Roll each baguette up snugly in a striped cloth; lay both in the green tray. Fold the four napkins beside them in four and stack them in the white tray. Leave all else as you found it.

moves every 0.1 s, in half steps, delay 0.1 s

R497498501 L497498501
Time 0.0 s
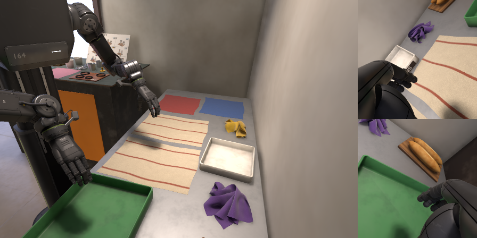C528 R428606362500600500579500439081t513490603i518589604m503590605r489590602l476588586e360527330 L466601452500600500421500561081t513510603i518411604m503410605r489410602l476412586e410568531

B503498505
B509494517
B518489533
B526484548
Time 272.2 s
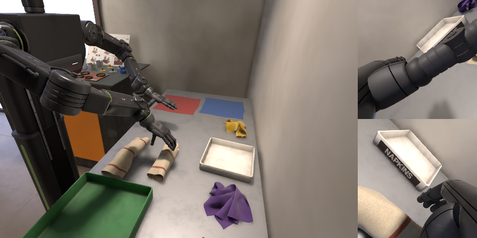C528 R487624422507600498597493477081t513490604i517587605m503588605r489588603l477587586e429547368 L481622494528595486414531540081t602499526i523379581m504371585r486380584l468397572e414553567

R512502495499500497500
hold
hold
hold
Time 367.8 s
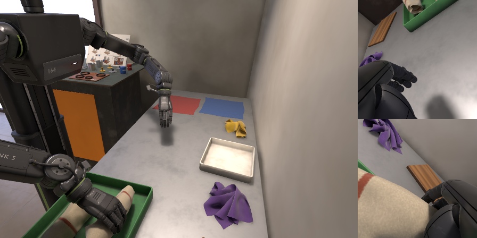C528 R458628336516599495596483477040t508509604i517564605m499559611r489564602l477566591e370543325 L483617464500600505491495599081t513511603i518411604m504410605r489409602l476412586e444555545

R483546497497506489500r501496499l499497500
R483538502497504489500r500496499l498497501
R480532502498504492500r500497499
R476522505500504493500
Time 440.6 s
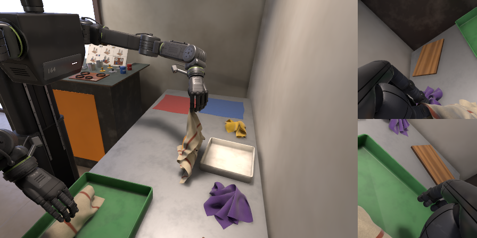C528 R426610335495600501597505474081t513489603i517589604m504590605r489590602l476588586e342526325 L515577413500599490492510599000t513467604i519459605m502462605r489462602l476460592e466536497

hold
hold
hold
hold
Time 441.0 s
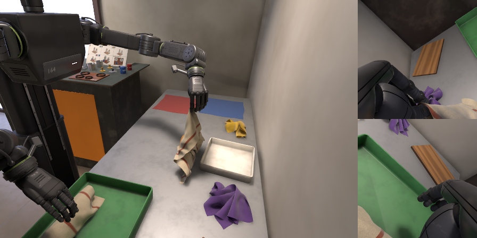C528 R426610335495600501597505474081t513489603i517589604m504590605r489590602l476588586e342526325 L515577413500599490492510599000t513467604i519459605m502462606r489462602l476460592e466536497

hold
hold
hold
hold
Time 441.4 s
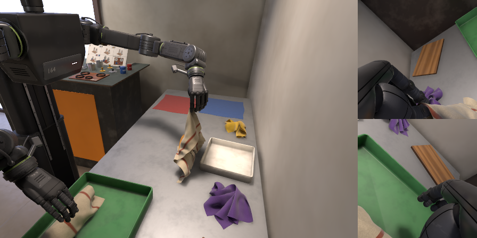C528 R426610335495600501597505474081t513489603i517589604m504590605r489590602l476588586e342526325 L515577413500599490492510599000t513467604i519459605m502462605r489462602l476460592e466536497

hold
hold
hold
hold
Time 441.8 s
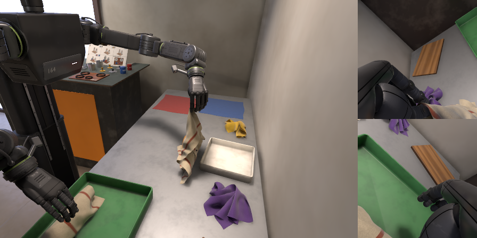C528 R426610335495600501597505474081t513489603i517589604m504590605r489590602l476588586e342526325 L515577413500599490492510599000t513467604i519459605m502462606r489462602l476460592e466536497

hold
hold
hold
hold
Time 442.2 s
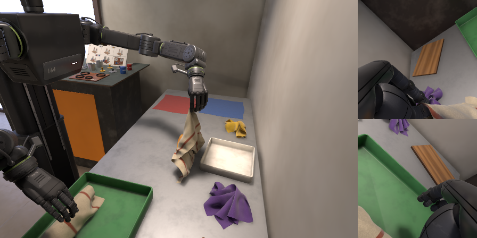C528 R426610335495600501597505474081t513489603i517589604m504590605r489590602l476588586e342526325 L515577413500599490492510599000t513467604i519459605m502462605r489462602l476460592e466536497

hold
hold
hold
hold
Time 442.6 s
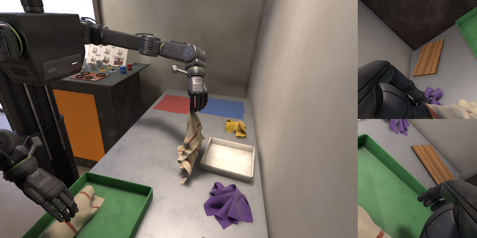C528 R426610335495600501597505474081t513489603i517589604m504590605r489590602l476588586e342526325 L515577413500599490492510599000t513467604i519459605m502462605r489462602l476460592e466536497

hold
hold
hold
hold
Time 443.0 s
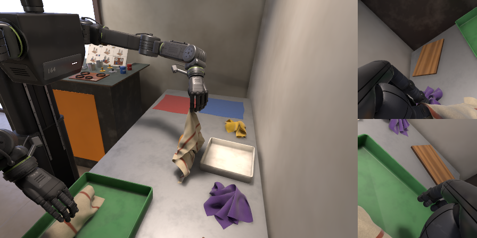C528 R426610335495600501597505474081t513489603i517589604m504590605r489590602l476588586e342526325 L515577413500599490492510599000t513467604i519459605m502462605r489462602l476460592e466536497

hold
hold
hold
hold
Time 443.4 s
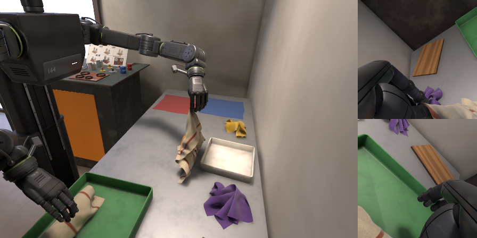C528 R426610335495600501597505474081t513489603i517589604m504590605r489590602l476588586e342526325 L515577413500599490492510599000t513467604i519459605m502462605r489462602l476460592e466536497

hold
hold
hold
hold
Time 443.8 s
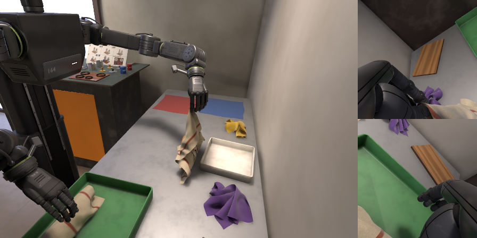C528 R426610335495600501597505474081t513489603i517589604m504590605r489590602l476588586e342526325 L515577413500599490492510599000t513467604i519459605m502462605r489462602l476460592e466536497

hold
hold
hold
hold
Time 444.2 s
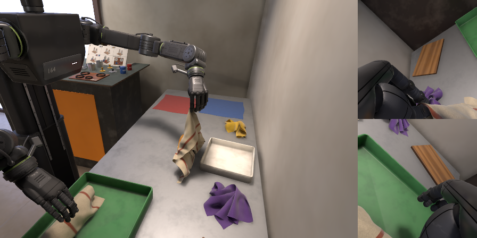C528 R426610335495600501597505474081t513489603i517589604m504590605r489590602l476588586e342526325 L515577413500599490492510599000t513467604i519459605m502462605r489462602l476460592e466536497

hold
hold
hold
hold
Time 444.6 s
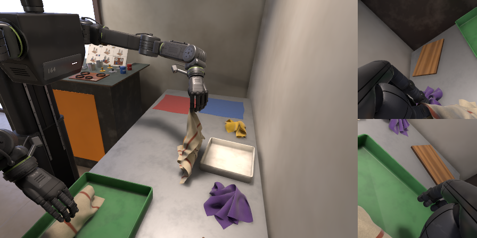C528 R426610335495600501597505474081t513489603i517589604m504590605r489590602l476588586e342526325 L515577413500599490492510599000t513467604i519459605m502462605r489462602l476460592e466536497

hold
hold
hold
L495500504
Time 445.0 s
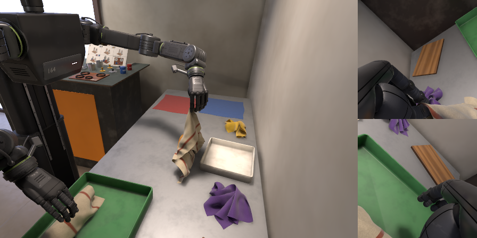C528 R426610335495600501597505474081t513489603i517589604m504590605r489590602l476588586e342526325 L515577413500599490492510599000t513467604i519459605m502462605r489462602l476460592e466536497

L492502505
L484504507
L479508508
L472510509
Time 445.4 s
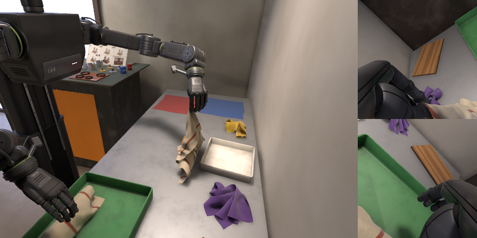C528 R426610335495600501597505474081t513489603i517589604m504590605r489590602l476588586e342526325 L514578413500599490492510599000t513467604i519459605m502462605r489462602l476460592e466536498

L468514511
L465516512500500500500
L464518514
L462516513
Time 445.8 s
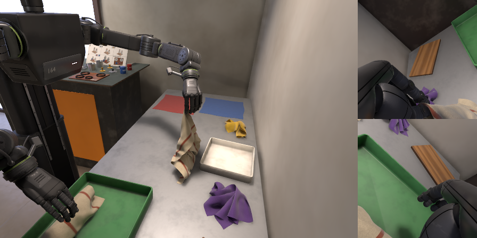C528 R426610335495600501597505474081t513489603i517589604m504590605r489590602l476588586e342526325 L510580414501599490492510599000t513467604i519459605m502462605r489462602l476460592e466538502

L465516512
L463516511
L465518512e497502524
L464516509
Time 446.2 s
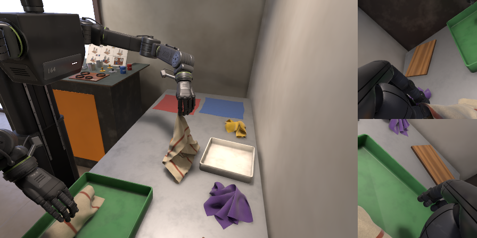C528 R426610335495600501597505474081t513489603i517589604m504590605r489590602l476588586e342526325 L504583416501599490492510599000t513467604i519459605m502462605r489462602l476460592e465540507

L463516508
L462516505
L463516504
L463516504
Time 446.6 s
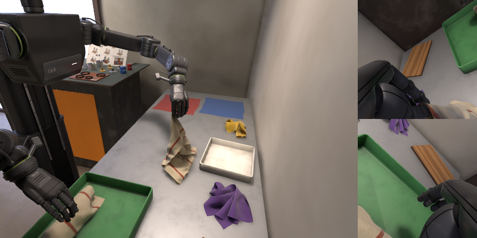C528 R426610335495600501597505474081t513489603i517589604m504590605r489590602l476588586e342527325 L498587417501599490492510599000t513467604i519459605m502462605r489462602l476460592e465540511

L461516503
L462514501
L462514501
L467514501
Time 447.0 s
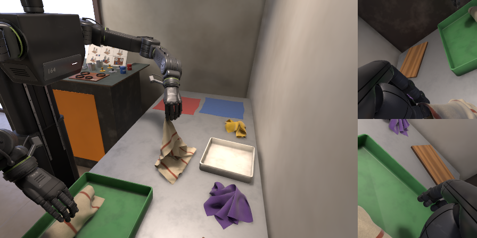C528 R426610335495600501597505474081t513489603i517589604m504590605r489590602l476588586e342527325 L492589417501599490492510599000t513467604i519459605m502462605r489462602l476460592e464541513

L469512501
L476510502
L483506502
hold
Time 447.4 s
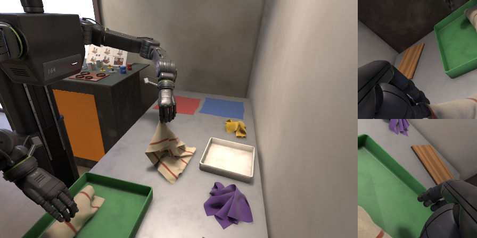C528 R426610335495600501597505474081t513489603i517589604m504590605r489590602l476588586e342527325 L487592417501599490492510599000t513467604i519459605m502462605r489462602l476460592e463542515

hold
hold
hold
hold
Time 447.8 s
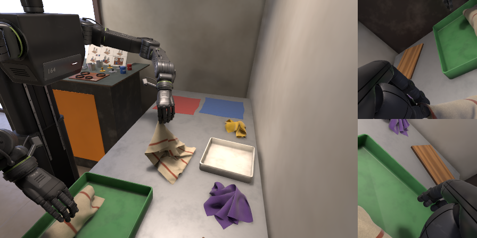C528 R426610335495600501597505474081t513489603i517589604m504590605r489590602l476588586e342527325 L486592417501599490492510599000t513467604i519459605m502462605r489462602l476460592e463542515

L498502499
L500504493
L502510485
L504514477
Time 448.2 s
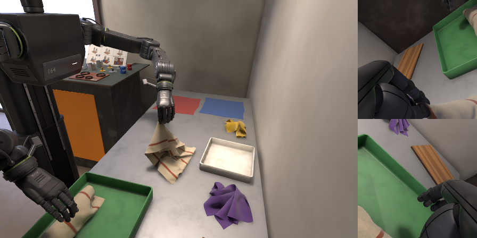C528 R426610335495600501597505474081t513489603i517589604m504590605r489590602l476588586e342527325 L486593416501599490492510599000t513467604i519459605m502462605r489462602l476460592e463543514

L507518469
L506520462
L506522459
L507524457
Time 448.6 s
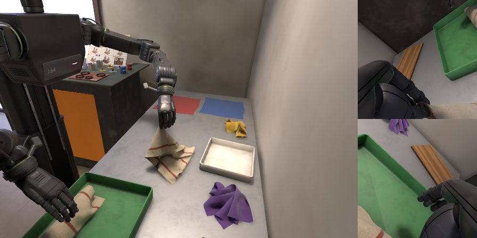C528 R426610335495600501597505474081t513489603i517589604m504590605r489590602l476588586e342527325 L487596411500599490492510599000t513467604i519459605m502462605r489462602l476460592e464544509

L507524457
L507524457
L507524457
L507526457e493508445
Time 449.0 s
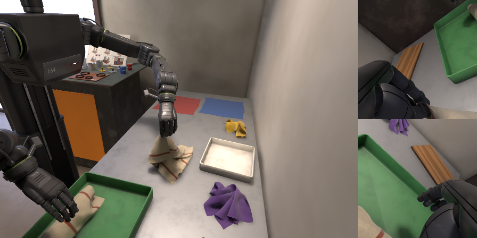C528 R426610335495600501597505474081t513489603i517589604m504590605r489590602l476588586e342527325 L489600404500600490492510599000t513467604i519459605m502462605r489462602l476460592e463547500

L507528460
L508530463
L508534467
L508536470
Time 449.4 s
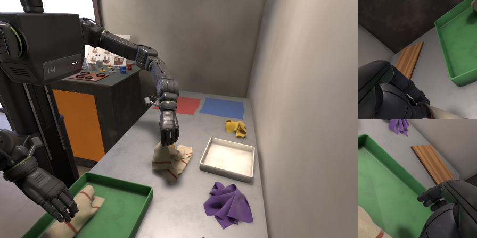C528 R426610335495600501597505474081t513489603i517589604m504590605r489590602l476588586e342526325 L490605396500600490492510599000t513467604i519459605m502462605r489462602l476460592e462549491

L509540473
L510542476
L509544477
L509544477
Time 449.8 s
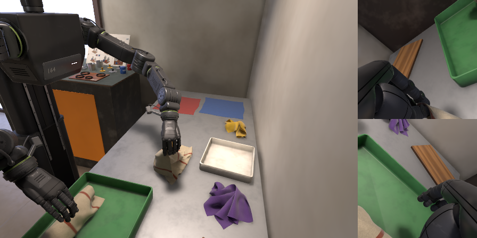C528 R426610335495600501597505474081t513489603i517589604m504590605r489590602l476588586e342526325 L492611391500599490492510599000t513467604i519459605m502462605r489462602l476460592e459553483

L509542477
L507542476
L508538479
L506534482
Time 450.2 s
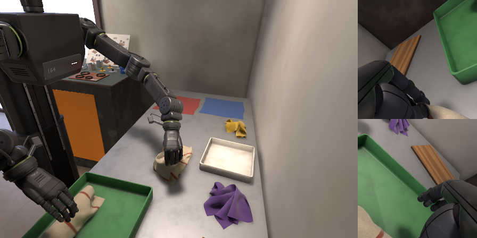C528 R426610335495600501597505474081t513489603i517589604m504590605r489590602l476588586e342526325 L494619387500599490492510599000t513467604i519459605m502462605r489462602l476460592e454556473

L504526486
L501518491
L497510498e478492459
hold
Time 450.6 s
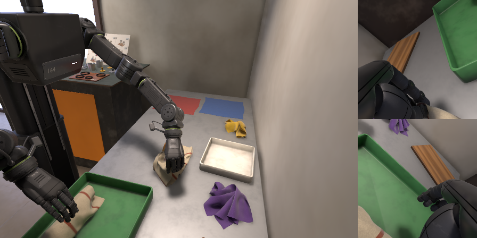C528 R426610335495600501597505474081t513489603i517589604m504590605r489590602l476588586e342526325 L495624383500599490492510599000t513467604i519459605m502462605r489462602l476460592e447556460

hold
hold
hold
hold
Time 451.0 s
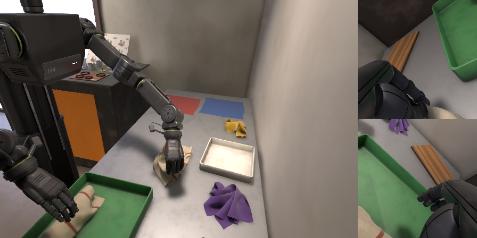C528 R426610335495600501597505474081t513489603i517589604m504590605r489590602l476588586e342526325 L495625383500599490492510599000t513467604i519459605m502462605r489462602l476460592e446556459

hold
hold
hold
hold
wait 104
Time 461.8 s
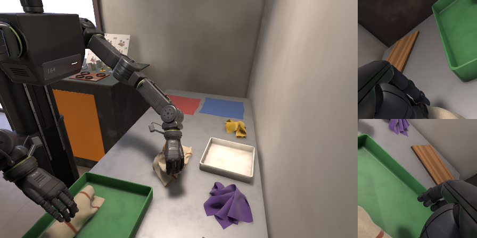C528 R426610335495600501597505474081t513489603i517589604m504590605r489590602l476588586e342526325 L495625383501599490492510599000t513467604i519459605m502463605r489462602l476460592e446556459

hold
hold
L500500504498496499500
L502504508494492499500
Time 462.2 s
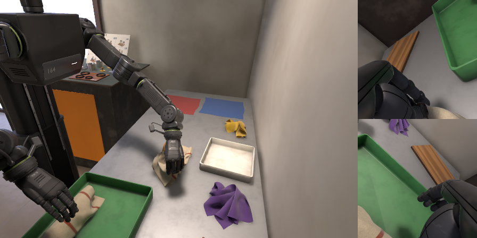C528 R426610335495600501597505474081t513489603i517589604m504590605r489590602l476588586e342526325 L495625383501599490492510599000t513467604i519459605m502463605r489462602l476460592e446556459

L506512513490484497500
L510520518486478496500
L513524522481474496500
L513528522480472495500
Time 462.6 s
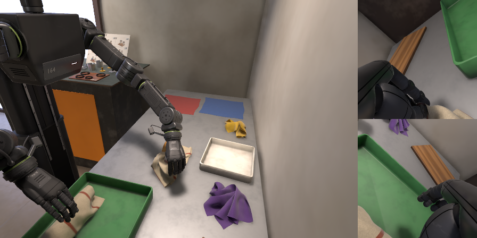C528 R426610335495600501597505474081t513489603i517589604m504590605r489590602l476588586e342526325 L497628385503599485483516597000t513467604i519459605m502463605r489462602l476460592e448559465

L515526523480472495500
L512526523481474496500
L510526522484478495500
L510524522489482496500
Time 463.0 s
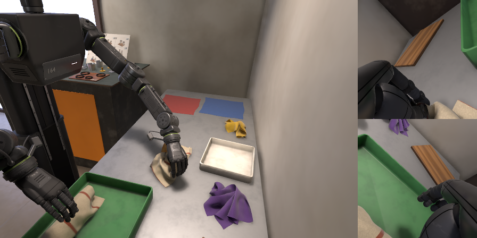C528 R426610335495600501597505474081t513489603i517589604m504590605r489590602l476588586e342526325 L500632387509596475468526591000t513467604i519459605m502463605r489462602l476460592e448565472

L508522521490486497500
L507518520490488497500e492514509
L503514518e496510507
L503510515495494497500e498506503
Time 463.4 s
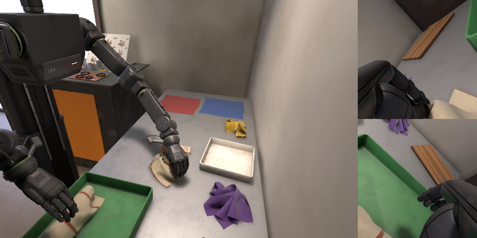C528 R426610335495600501597505474081t513489603i517589604m504590605r489590602l476588586e342526325 L502636390513595470462532586000t513467604i519459605m502463605r489462602l476460592e446569475

Le497504501
hold
hold
hold
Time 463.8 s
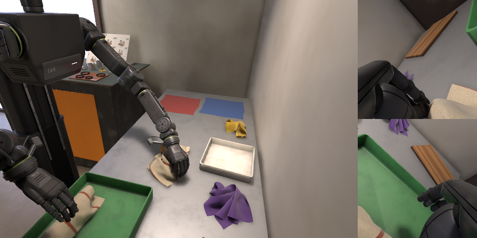C528 R426610335495600501597505474081t513489603i517589604m504590605r489590602l476588586e342526325 L502638391514594469460534585000t513467604i519459605m502463605r489462602l476460592e446570476

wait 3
L499496502
hold
hold
L496496502
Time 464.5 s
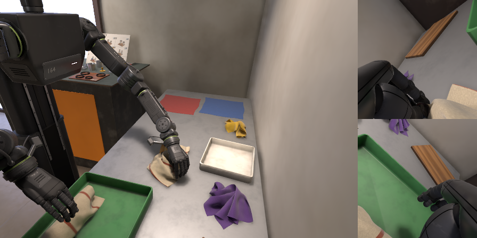C528 R426610335495600501597505474081t513489603i517589604m504590605r489590602l476588586e342526325 L503637391514594469460534585000t513467604i519459605m502463605r489462602l476460592e446570475

hold
hold
hold
Lt502482492i498511495m501502498r500497500l499497501
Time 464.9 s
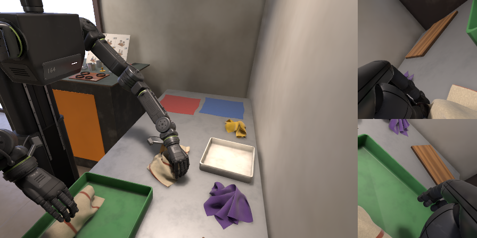C528 R426610335495600501597505474081t513489603i517589604m504590605r489590602l476588586e342526325 L502637391514594469460534585000t513467604i519459605m502463605r489462602l476460592e446570476

Lt500498498i499496500m500490501r499487502l498489502
Lt499515501i499481501m500479501r498478501l500476501
Lt499520501i499479500m500477501r500477500l501478499
Lt500519501i499481499m501485499l502487499
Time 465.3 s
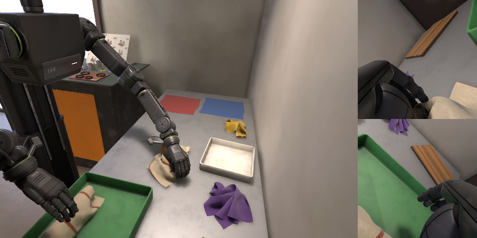C528 R426610335495600501597505474081t513489603i517589604m504590605r489590602l476588586e342526325 L502637391514594469460534585013t513473604i519448606m502448606r488446604l475443594e446570476

Lm501490499r502492499l501493499
Lt500503500i499496500r501497499
hold
hold
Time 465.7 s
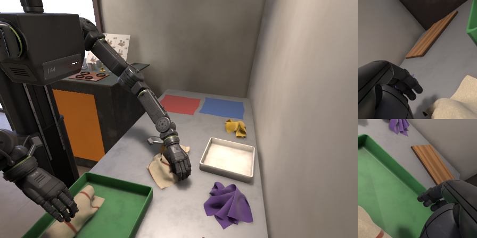C528 R426610335495600501597505474081t513489603i517589604m504590605r489590602l476588586e342526325 L502637391514594469460534585040t513487605i518434605m503434605r490434602l476432592e446570476

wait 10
L498492503t500503500i500498500m500497500r500497500l501497500
L497486505t500508500i500492500m500492500r500492500l500492499
L499474506503498499500t500514500i500487500m500487500r500487500l500489498
L495468509503498502500t500517500i500484500m500484500r500486500l500487496e542460532
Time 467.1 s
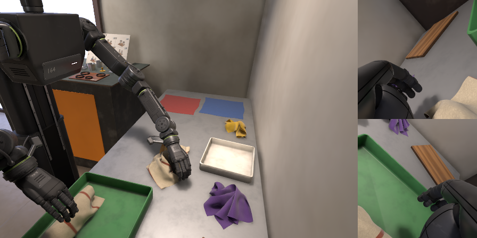C528 R426610335495600501597505474081t513489603i517589604m504590605r489590602l476588586e342526325 L502636391514594469460534585050t513492605i518429606m503429605r489428602l477426592e447569477

L490460513503498502500t500516498i500487499m500484500r500487500l500488495e545454538
L487456518504498505500t500510498i500491498e534472548
L484448523504494505500r500493500e519494558
L485446529506488506500
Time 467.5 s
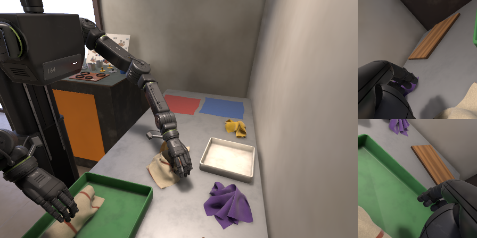C528 R426610335495600501597505474081t513489603i517589604m504590605r489590602l476588586e342526325 L502630393514595472459531586081t513510604i518412605m503411606r489413602l476413586e453563483

L485450538506482506500
L484458546506478506500
L481468556506472506500
L480474562506468506500
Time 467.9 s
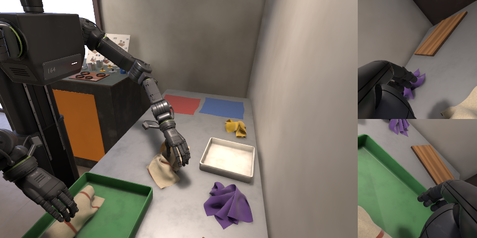C528 R426610335495600501597505474081t513489603i517589604m504590605r489590602l476588586e342526325 L499623399513596477449526582081t513511603i518411604m503411605r489410602l476412586e454566494

L477480567508464507500
L476484572507464509500
L475486574507462509500
L473488573507462509500
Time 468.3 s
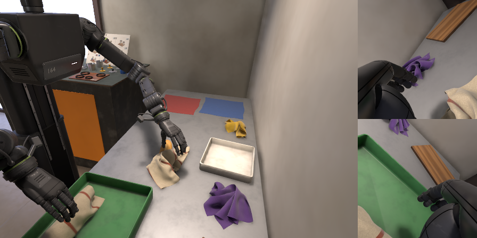C528 R426610335495600501597505474081t513489603i517589604m504590605r489590602l476588586e342526325 L495619410513598483433521571081t513511603i518411604m503411605r489410602l476412586e450571504

L473488573508462510500
L472490572508462510500
L472490572508462510500e489502538
L473490573508462510500e497496537
